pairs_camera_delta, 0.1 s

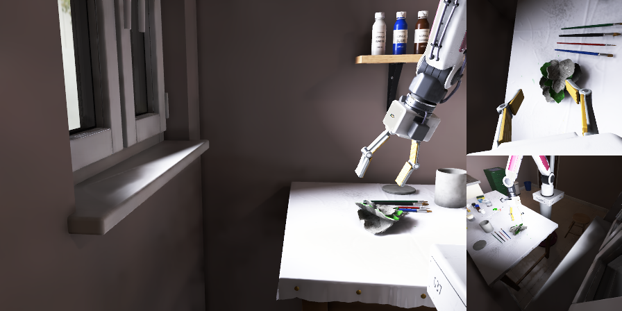R 358 47 1074, -30 84 45, 95 20 25, 101. Camera 385, -2 -98 -19

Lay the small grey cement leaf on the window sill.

position x=+25 y=+1 z=+30 rotation rx=+0.7 ry=+5.1 rz=+2.7
